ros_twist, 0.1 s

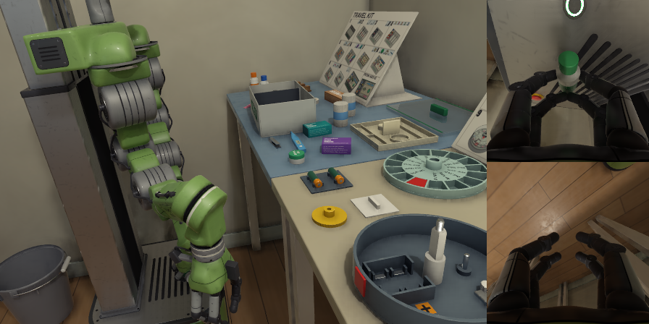R 224 -550 597, 0 0 -100, 54 84 1, 24, tips 18 -20 147, 18 20 147, -18 20 147, -18 -19 146. L 111 -46 288, -21 46 -86, -91 -41 0, 26, tips 19 21 146, 18 -21 146, -18 -6 140, -18 5 140. Base. Camera 246 -1069 1147, 10 91 -41, 98 -16 -11

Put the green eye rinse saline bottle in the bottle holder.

right_twist: {linear: {x: 0.000, y: 0.000, z: 0.000}, angular: {x: 0.00, y: 0.00, z: 0.00}}
right_gripper: {position: 0.025}
right_thumb: {thumb_x: 0.000, thumb_y: 0.000, thumb_z: 0.000}
right_index: {index_x: 0.000, index_y: 0.000, index_z: 0.000}
right_middle: {middle_x: 0.000, middle_y: 0.000, middle_z: 0.000}
right_ring: {ring_x: 0.000, ring_y: 0.000, ring_z: 0.000}
left_twist: {linear: {x: 0.024, y: -0.028, z: 0.118}, angular: {x: 0.00, y: 0.00, z: 0.00}}
left_gripper: {position: 0.012}
left_thumb: {thumb_x: 0.001, thumb_y: 0.019, thumb_z: 0.012}
left_index: {index_x: 0.000, index_y: -0.016, index_z: 0.015}
left_middle: {middle_x: 0.000, middle_y: -0.026, middle_z: 0.019}
left_ring: {ring_x: 0.000, ring_y: 0.036, ring_z: 0.031}
cmd_vel: {linear: {x: 0.000, y: 0.000}, angular: {z: 0.00}}
